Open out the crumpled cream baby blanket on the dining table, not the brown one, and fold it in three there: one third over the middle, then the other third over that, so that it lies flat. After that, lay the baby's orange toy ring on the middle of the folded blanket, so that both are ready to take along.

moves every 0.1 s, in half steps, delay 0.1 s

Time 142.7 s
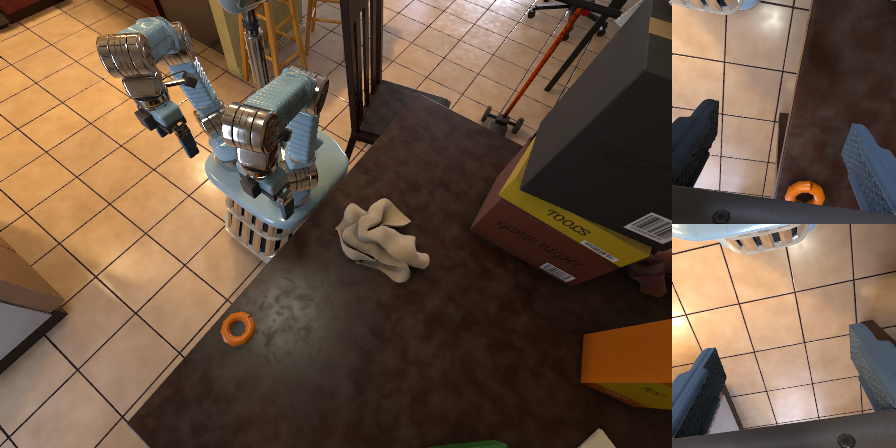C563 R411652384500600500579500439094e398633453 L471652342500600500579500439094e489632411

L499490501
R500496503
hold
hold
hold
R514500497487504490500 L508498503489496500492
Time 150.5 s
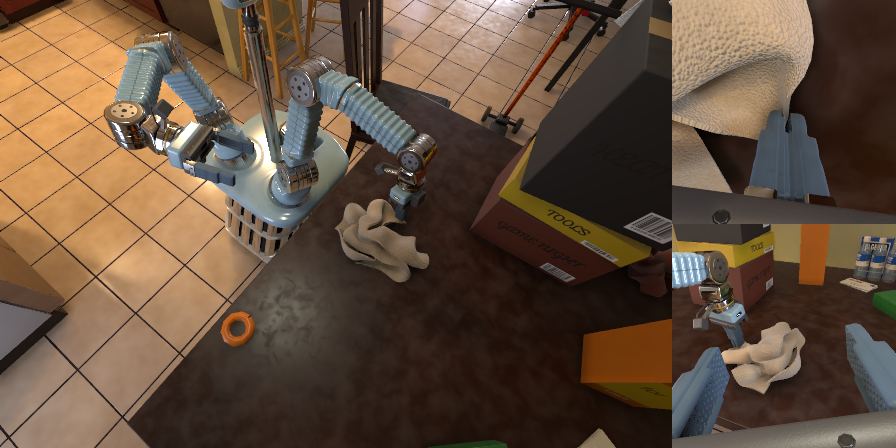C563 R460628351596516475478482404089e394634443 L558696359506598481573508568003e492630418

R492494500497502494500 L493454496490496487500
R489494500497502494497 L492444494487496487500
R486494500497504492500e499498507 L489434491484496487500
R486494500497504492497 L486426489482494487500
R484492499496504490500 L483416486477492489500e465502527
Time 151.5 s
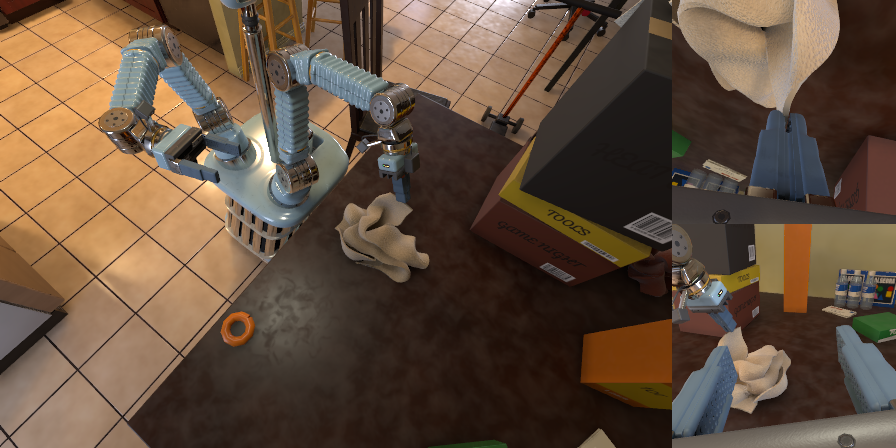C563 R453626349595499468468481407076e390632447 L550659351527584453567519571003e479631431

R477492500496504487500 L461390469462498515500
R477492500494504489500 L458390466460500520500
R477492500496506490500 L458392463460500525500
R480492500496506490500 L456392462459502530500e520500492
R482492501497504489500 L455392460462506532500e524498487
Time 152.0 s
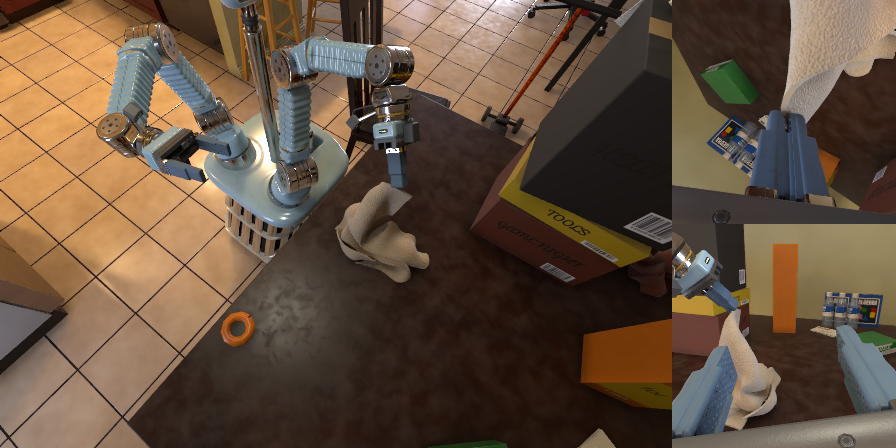C563 R447624348592488464462481410076e387632449 L540632343516567428560551561002e481632434

R482492501496504490500 L452392460463508534500e530498485
R484494501497504492500 L449392457463510537500
R487494501497502494500 L448396456463510539500
R487494501499502496500 L448396453463512539500
R489494503499502496500 L449396455465514538500
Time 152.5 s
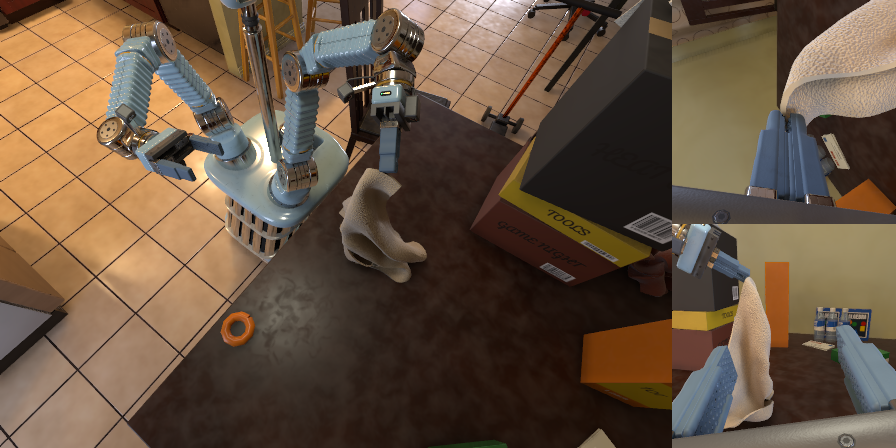C563 R443623348590481461458481411076e385632451 L528606332493544410543583537002e488631429

R490494501499502496500 L449400457466514537500
R493496501499500496500 L452406460469514534500
R494496503 L456416464472512531500
R494496503499502499500 L462424467474512525500
R497496503499502499500 L468434473477510523500
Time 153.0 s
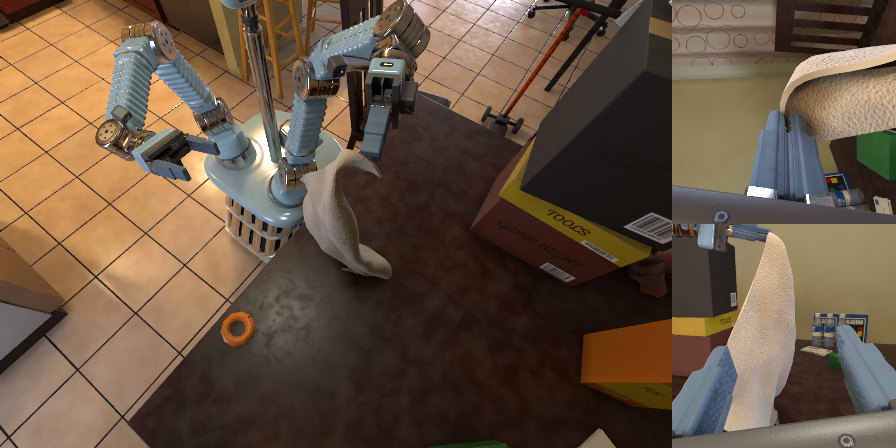C563 R441623348589478461457482412076e385632451 L516584321474515405519598510003e495631422

L470444476482510518500
L476454482484508516500
L483462486486506511500
L486470491489504508500
L490478496493504507500
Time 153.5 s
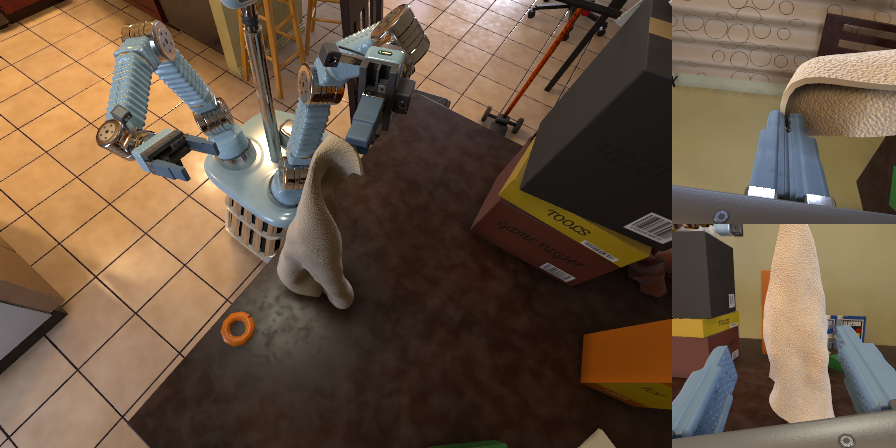C563 R441623348589477460456482412076e385632451 L510573316466498406506600496003e498631417

L494486500
L499492501
hold
hold
hold
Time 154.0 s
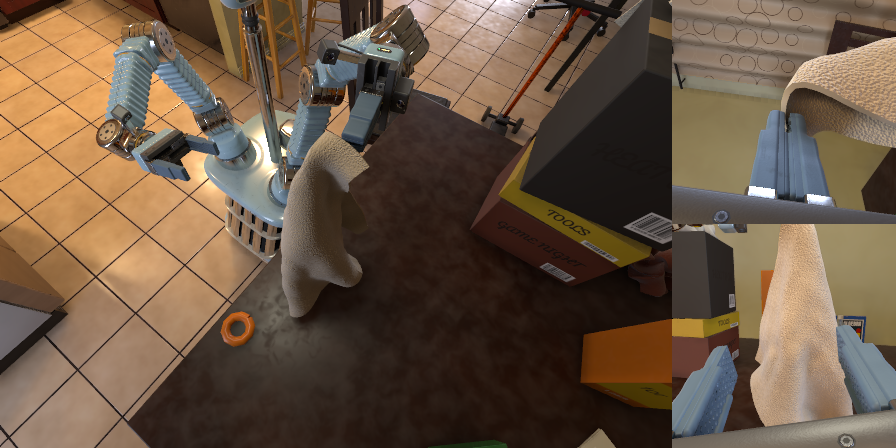C563 R441623348589477460456482412076e385632451 L509571315465496406504600494003e499631415

hold
hold
L500496506
hold
hold
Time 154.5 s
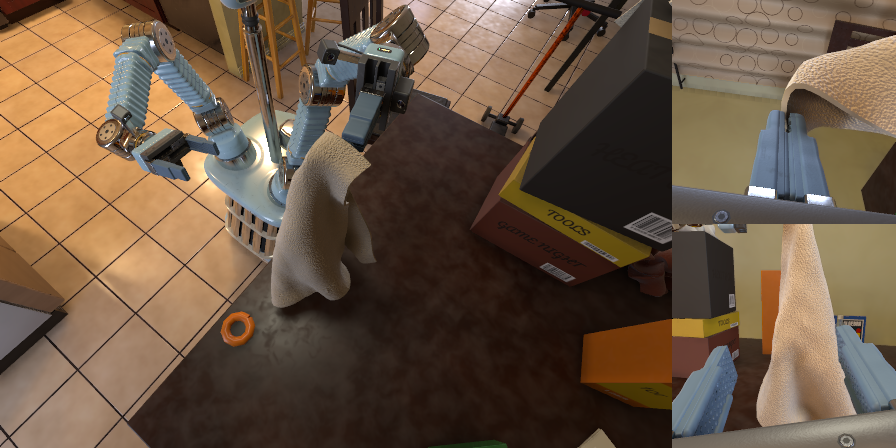C563 R441623348589477460456482412076e385632451 L509571315465496406504600494003e499631416

L500496503
hold
hold
hold
hold
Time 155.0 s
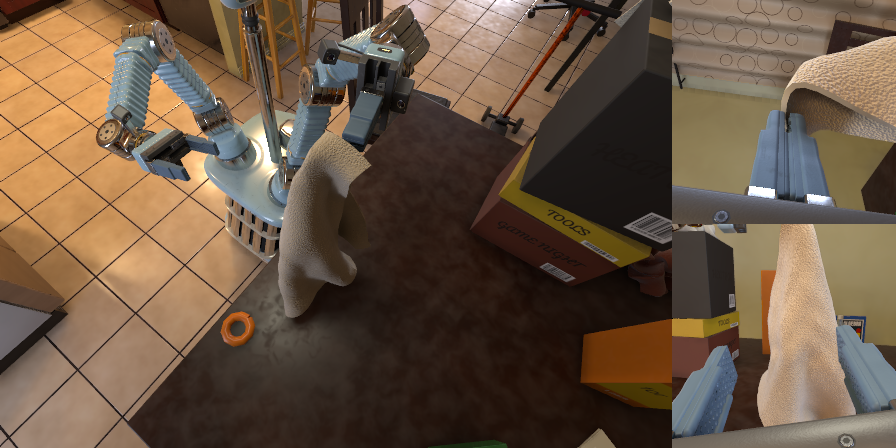C563 R441623348589477460456482412076e385632451 L509571315465496406504600494003e499631416

hold
hold
hold
hold
hold
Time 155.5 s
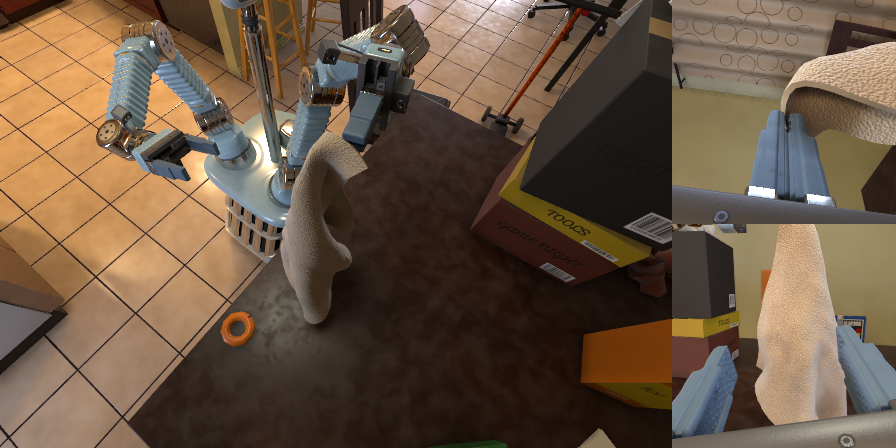C563 R441623348589477460456482412076e385632451 L509571315465496406504600494003e499631416

hold
hold
hold
hold
hold
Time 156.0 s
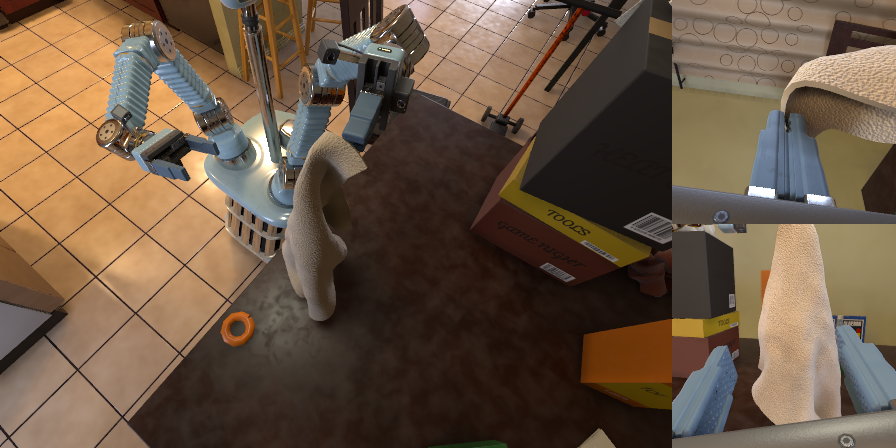C563 R441623348589477460456482412076e385632451 L509571315465496406504600494003e499631416

hold
hold
hold
hold
hold
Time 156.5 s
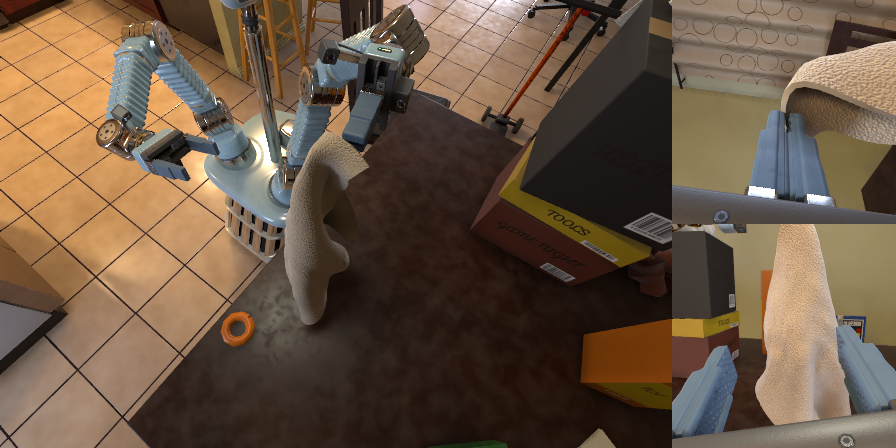C563 R441623348589477460456482412076e385632451 L509571315465496406504600494003e499631416

hold
hold
hold
hold
hold
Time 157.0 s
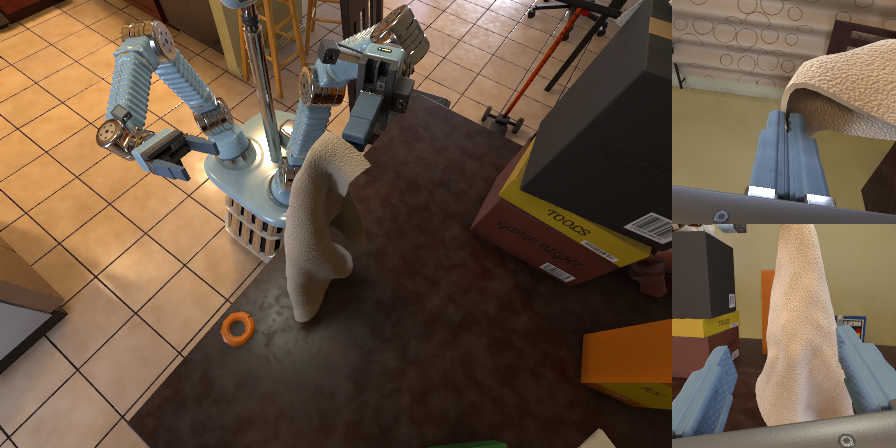C563 R441623348589477460456482412076e385632451 L509571315465496406504600494003e499631416

hold
hold
hold
hold
hold
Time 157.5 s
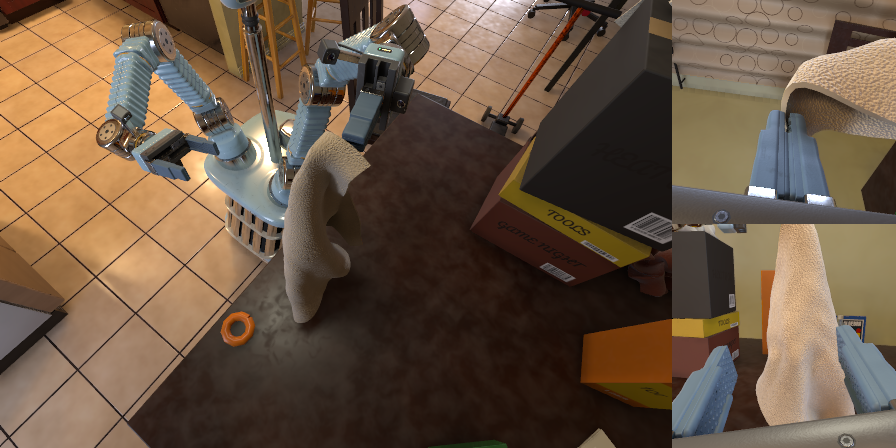C563 R441623348589477460456482412076e385632451 L509571315465496406504600494003e499631416

hold
hold
hold
hold
hold
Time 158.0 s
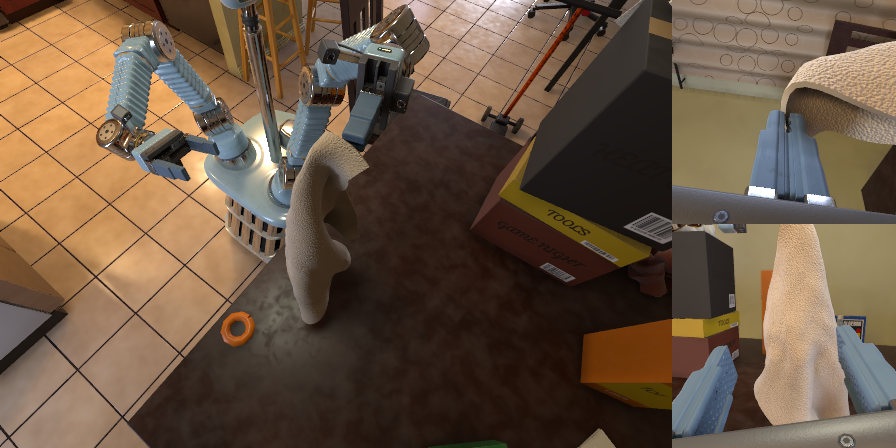C563 R441623348589477460456482412076e385632451 L509571315465496406504600494003e499631416

hold
hold
hold
hold
hold
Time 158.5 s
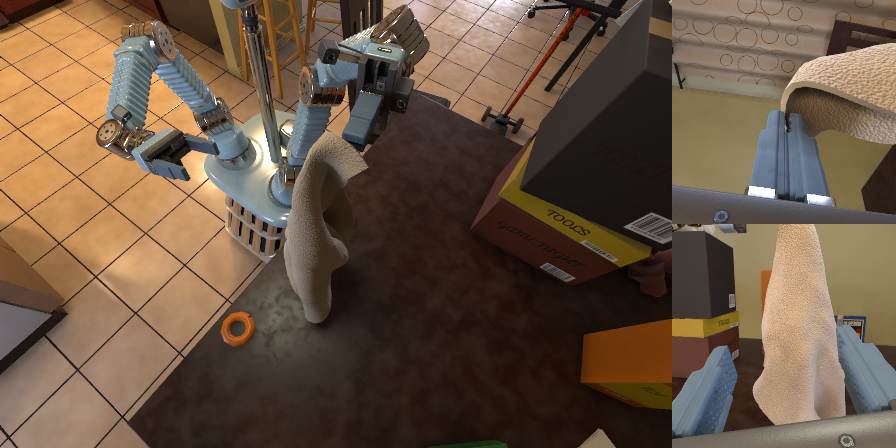C563 R441623348589477460456482412076e385632451 L509571315465496406504600494003e499631416

hold
R500498503500500500497 L500496503499498499500
R501498501500500500496 L500496503497496494500
R503500503 L497496503497492492500
R504502501503502500497 L497496503497488489500
R506506503504502501500 L497494503497486483500
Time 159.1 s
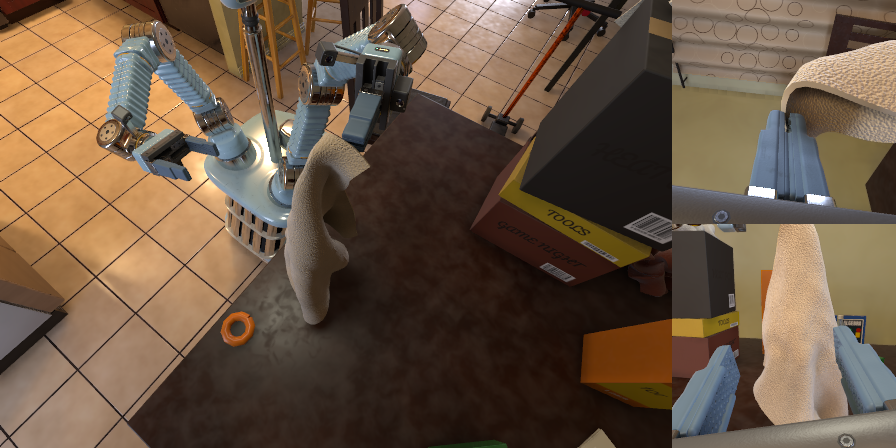C563 R441623348589477460456482412072e385632451 L509571315468496405508599493003e498631416

R507508501504502501496 L499494501496482479500
R508510500504502501500 L500494500494478475500e465494510
R510510499504504501496 L499494501494474472500
R511510500504504501500 L496494501497472469500
R513512499506504503497 L496494501497472466500
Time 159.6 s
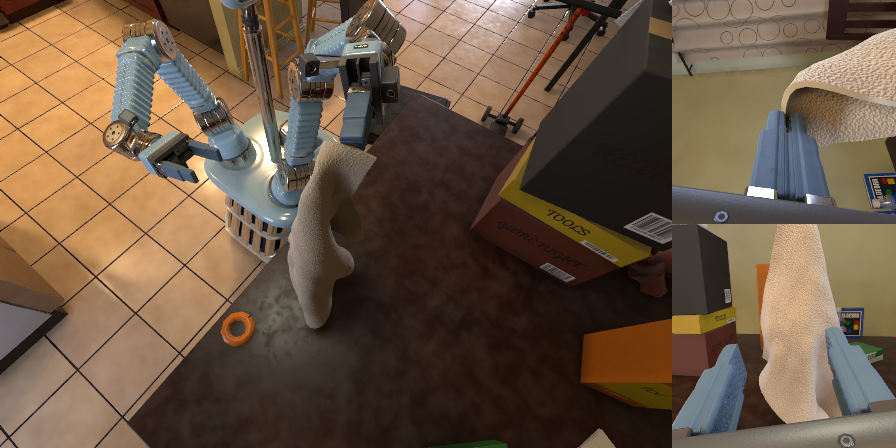C563 R443626347588480457454485412061e385632452 L509571314483498401528596493003e490630419

R511514500506504503500 L497494500499472465500
R511514500506504503500 L499494501499472465500
R511512500506504500500 L499494501500472466500
R511512500507504501500 L499494501503470466500
R511512500506504503500 L500494500506470466500
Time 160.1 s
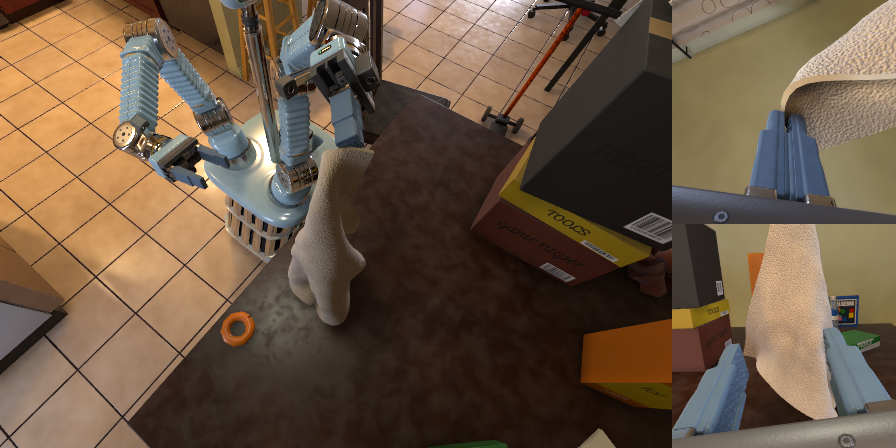C563 R446630346587483453451489413058e386632453 L508570313507498400556583503003e479629421

R511514500506504503497 L500494500506470466500
R511514500504504501497 L500494500509472466500
R511514500506504500500 L497494500509472466500
R511512500507504501500 L497494500511472466500
R511514500506504503500 L497494500513470468500
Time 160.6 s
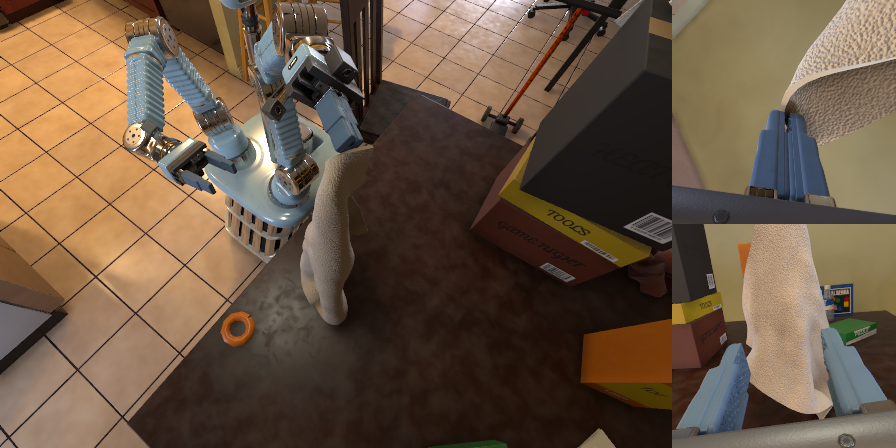C563 R449634345585487450448492415055e387631453 L508570312532499405574562524003e467630417

R511514500506504503500 L500496500514470469500
R511514500506504503500 L499494499514470469500
R511512500506504503500 L500494500516472470500
R511512500504504501500 L500496500516472473500
R507508501 L499496501510482482500
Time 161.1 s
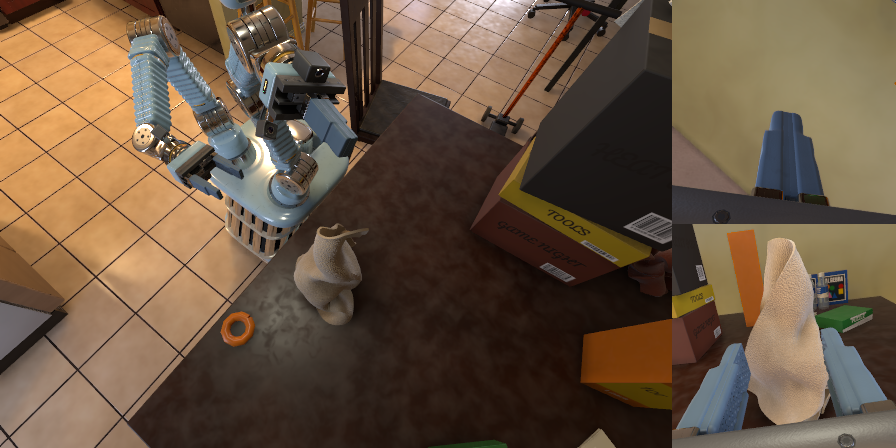C563 R452639345584492446446496416055e388631454 L507569312555498416578536550000e456631408

hold
R500496503500500500500
R500496503
hold
hold
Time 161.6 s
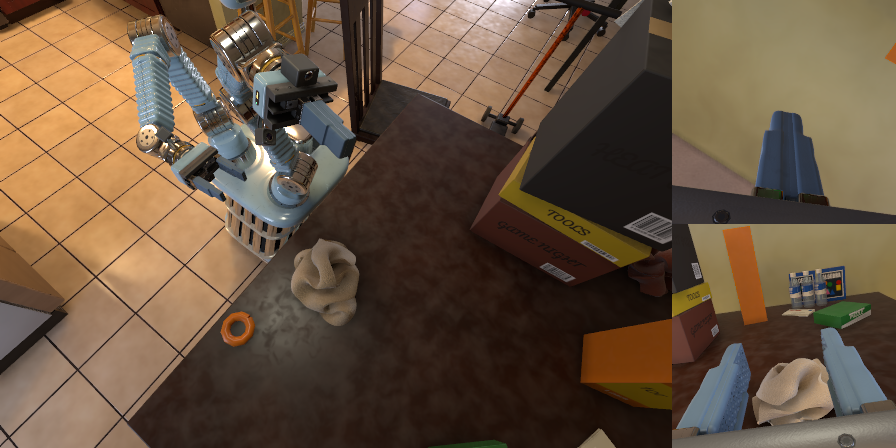C563 R453640345583492445445497417055e388631454 L507569311561497421577527558000e454632405

R500496503
hold
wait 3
L501506504506500500510
L503520508511502500512
L507538513521504501500
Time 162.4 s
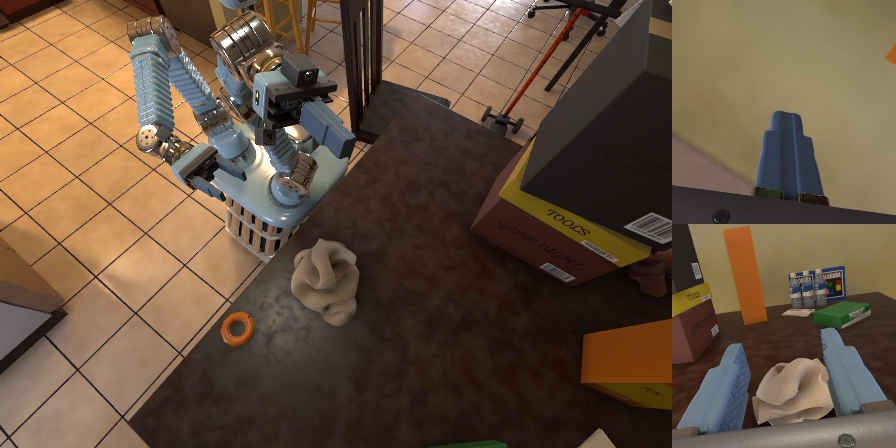C563 R453640345583492445445497417055e388631454 L507570311561498421577527558000e454632405

L508554517530506502513
L513574521541506504500
L514592526549508504514
L517604528557510506500
L517610531558512504509
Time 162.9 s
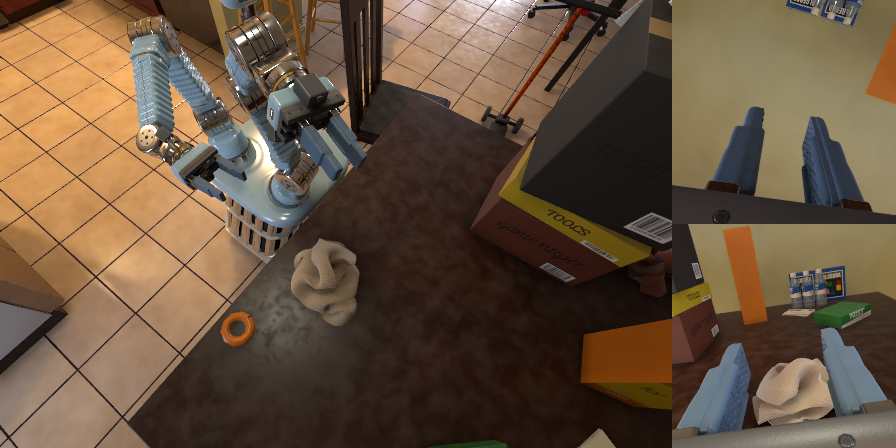C563 R453640345583492445445497417055e388631454 L510586315557522421579511560038e457631412

L517616534558516507500
L514616534555520507504e528496520
L515618533554524509500
L514618531551526509500
L514618531547530510500
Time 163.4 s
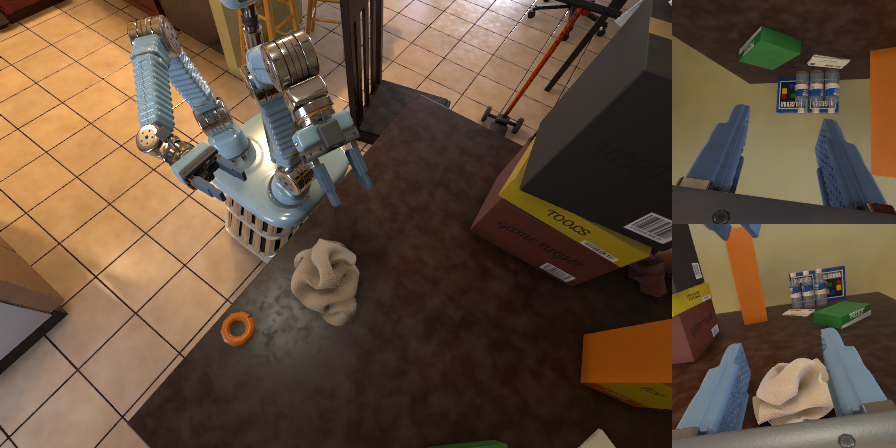C563 R453640345583492445445497417055e388631454 L514615323543560433588489546051e464630419

L513618533547532510500
L513610533544532510500e538496507
L510600530540530511500e533498499
L510584527532524510500
L508568523527520507500
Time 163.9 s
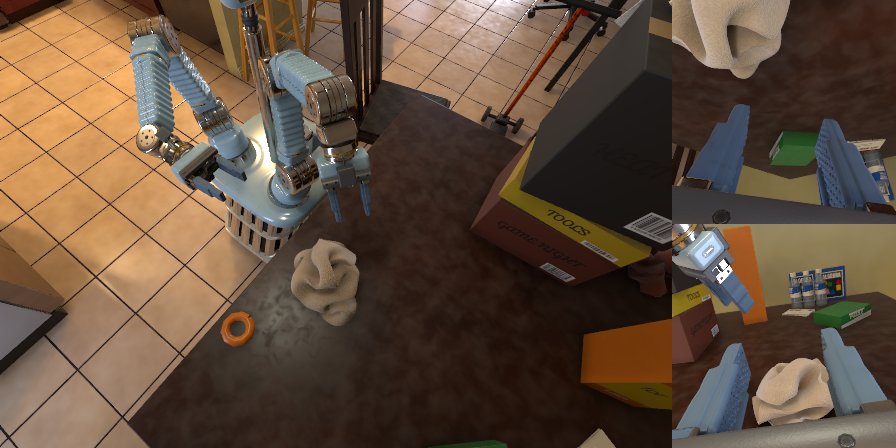C563 R453640344583492445445497417055e388631454 L517644330521585453598484516051e474629422

L506546517518514504500
L504530513513510504500
L503512508507504501500
hold
hold
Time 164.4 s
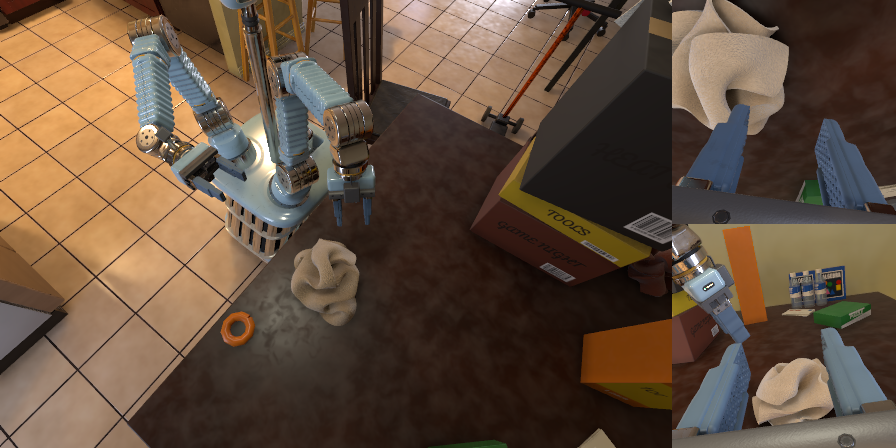C563 R453640344583492445445497417055e388631454 L518656333512593465599487502051e479629422

L499496501
hold
L501500504500498503500
L504502507497496508500
L506508511496490516500
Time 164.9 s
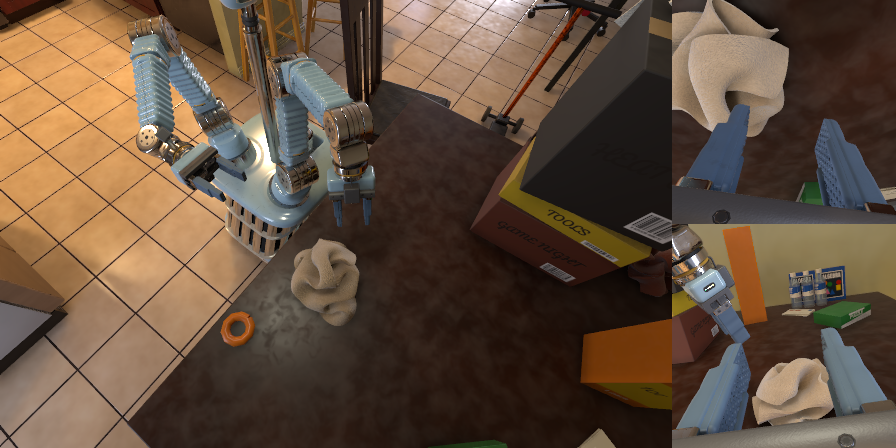C563 R453640344583492445445497417055e388631454 L518657333512593465599488503051e479629421

L508512514493484524500
L513520518491478534497
L517526523490474541500
L518528524489472545500
L518528524489470548500
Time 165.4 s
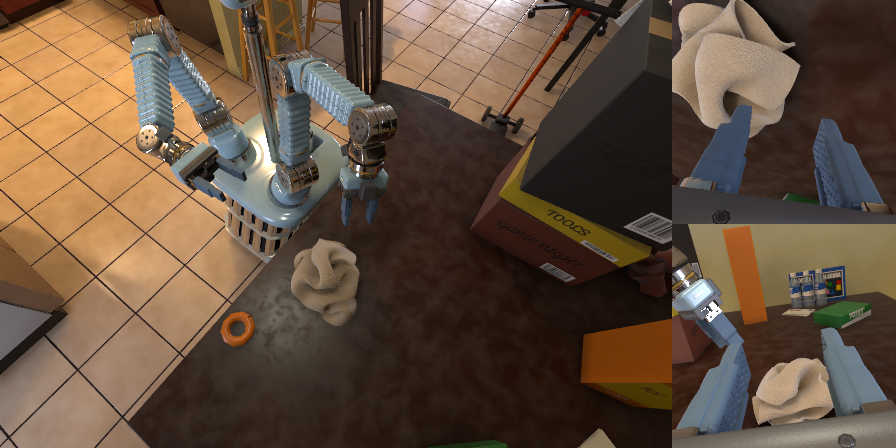C563 R453640344583492445445497417055e388631454 L521662337494591459597516519048e481630424

L517530523490468549500e507500504
L517532520490468549500e506500503
L514536517489470548500e507500504
L511538514489470548500
L511540511490470547500
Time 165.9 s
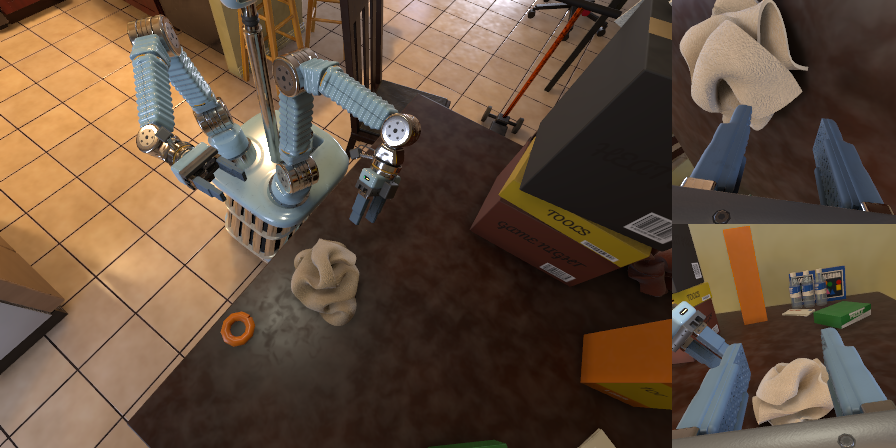C563 R453640345583492445445497417055e388631454 L526671341469578445573556539048e483630426

L508542509490470547500
L507540507490472544500
L507536504490474538500
L506526506493480530500
L504518504496486521500
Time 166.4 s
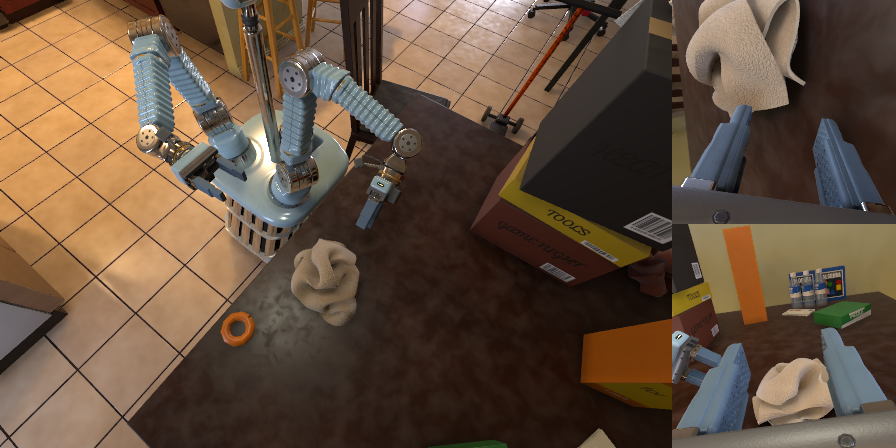C563 R453640345583493445445497417055e388631454 L528682342458559430536581547048e486630426

L501508504497492511500
hold
hold
L499496501500500500500
hold
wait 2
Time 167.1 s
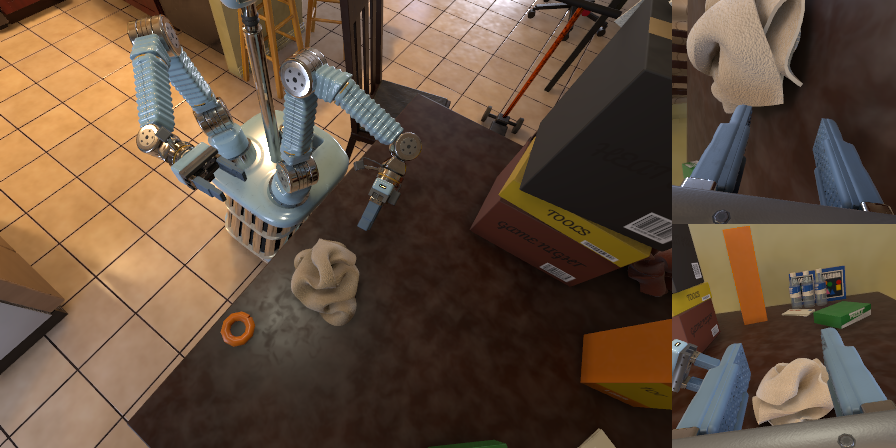C563 R453640345583492445445497417055e388631454 L528684343458554427527584547048e487630426

hold
L500496500
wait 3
L499500496499502501500
L497504489496504504507
L497510477491508506500
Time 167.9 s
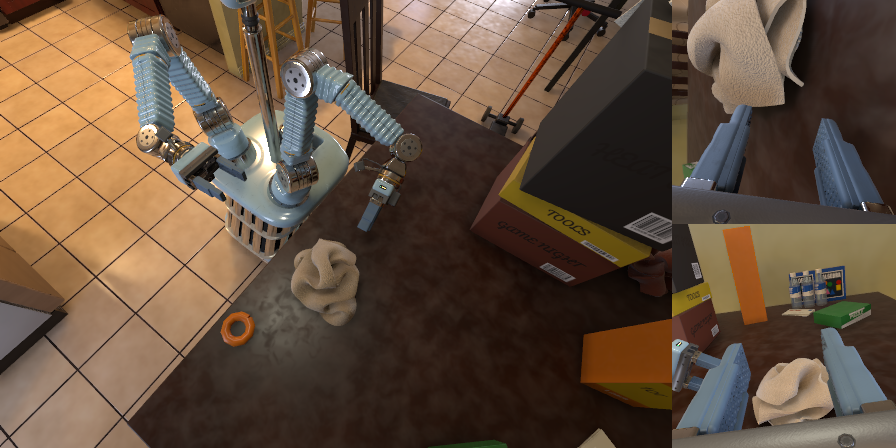C563 R453640345583492445445497417055e388631454 L528684342457554427527584546048e488630426

L496514467489510506506
L496516462487510507500
L494514463490508507500
L493510470493504504500
L492506477496502501500
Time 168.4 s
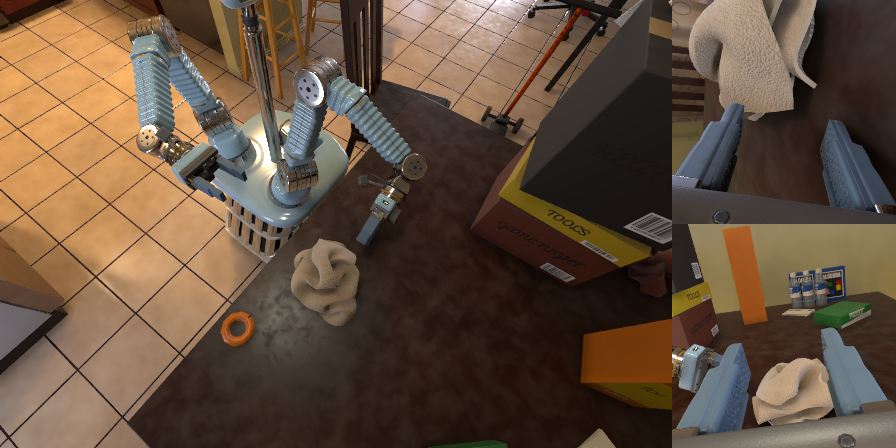C563 R453640344583493445445497417055e388631454 L527688333448545427525589537059e496631419

L492502486
L494500491
L497498497
hold
hold
L497496497
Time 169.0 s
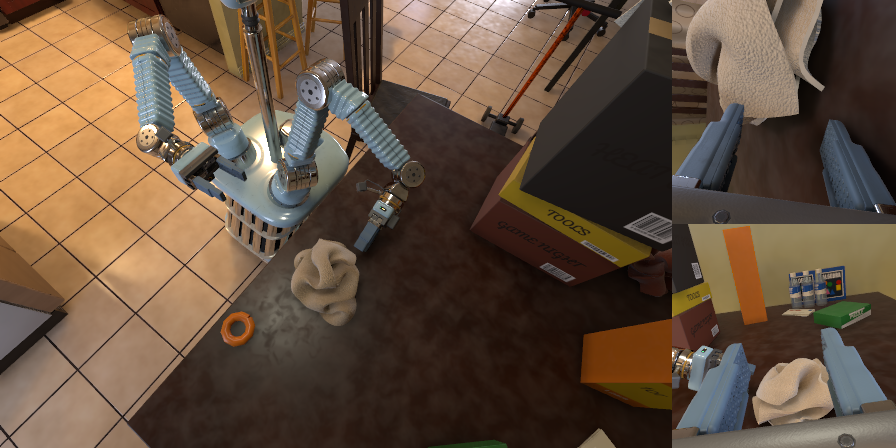C563 R453640345583492445445497417055e388631454 L526689330448544427525590536059e498631417

L494496494
L490496487
L486496483
L483496480
L482496479
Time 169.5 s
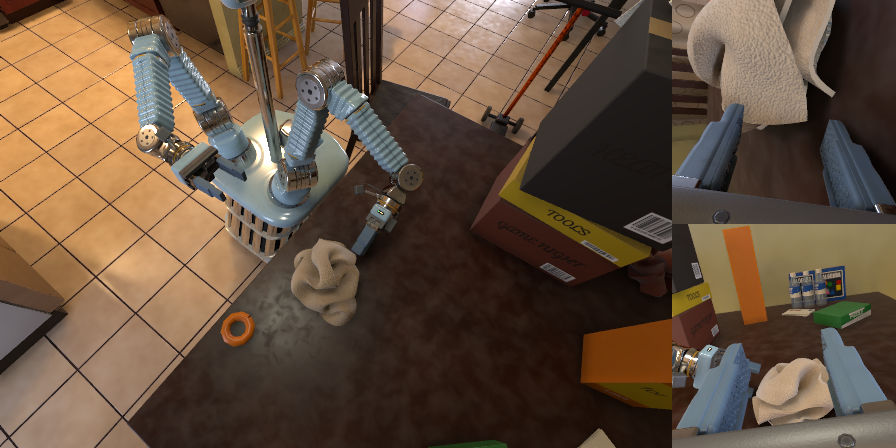C563 R453640345583492445445497417055e388631454 L524689327448544427525590536059e498631416

L482496479
L483496480
L489496486
L492496491
hold
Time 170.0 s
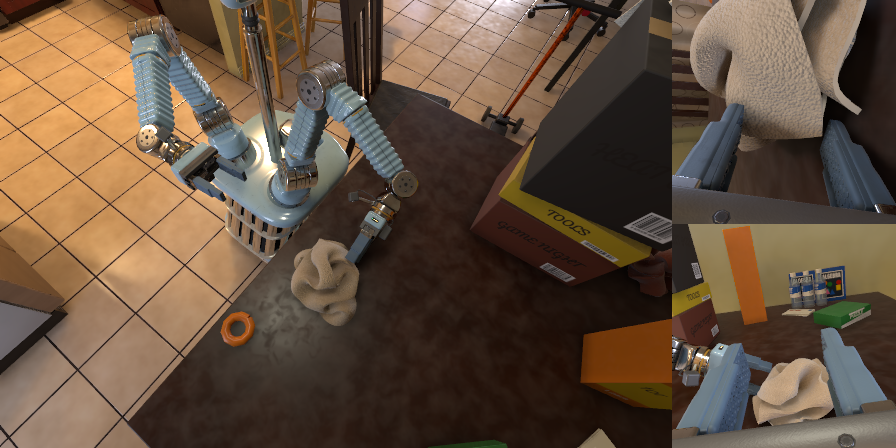C563 R453640345583492445445497417055e388631454 L520689322448544427525590536059e498631416

hold
hold
hold
L500496503500500500490
L500496503500500500490
L500496503500500500490
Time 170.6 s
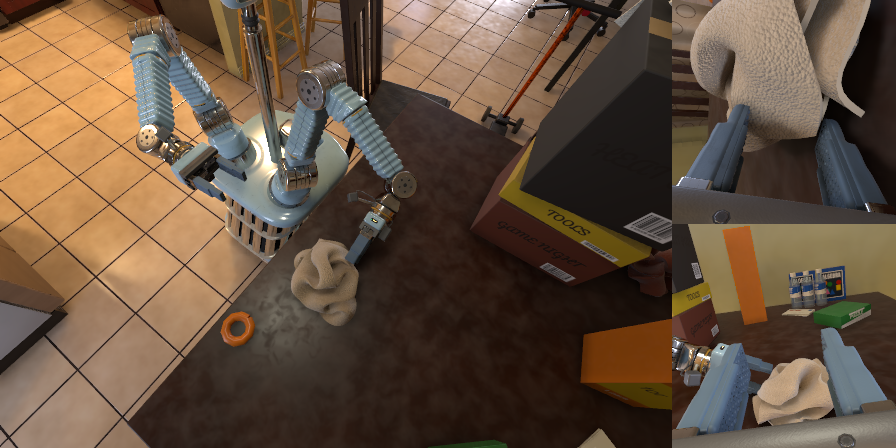C563 R453640345583492445445497417055e388631454 L520689321448544427525590536049e498631416

L499496501500500500490
L500496500500500500490
L500496500500500500490
L500498503500500500490
L500498503500500500490e494500494
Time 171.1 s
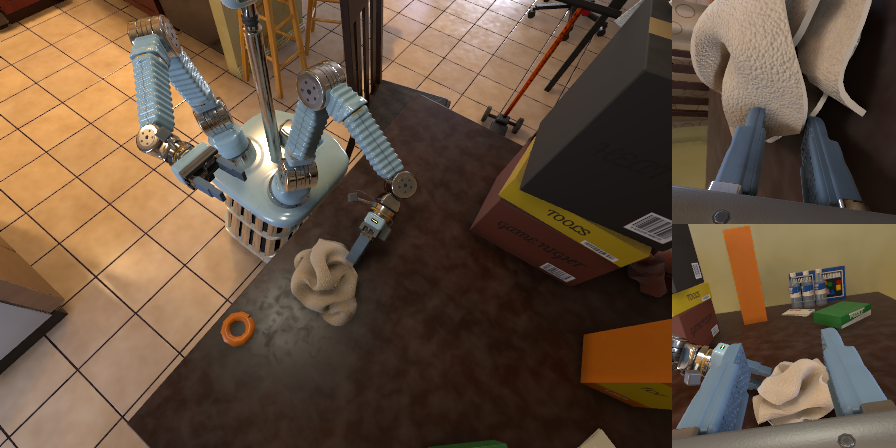C563 R453640345583492445445497417055e388631454 L520689321448544427525590536025e498631416

L500496503500500500490e496500493
L499496501500500500490
L499496501500500500493
L500498503500500500495
hold
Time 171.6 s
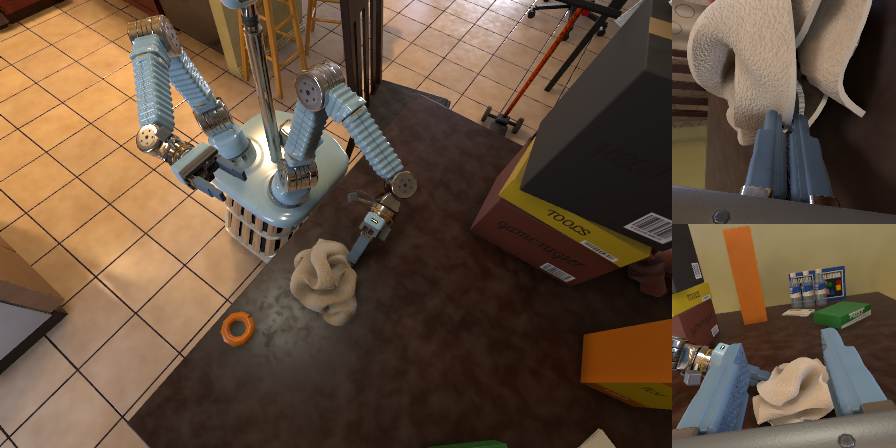C563 R453640345583492445445497417055e388631454 L520689321448544427525590536003e497631415

hold
hold
L499496501
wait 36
L500490503
L500482503499500501500
L500470500497498500500
L499462499496498499500
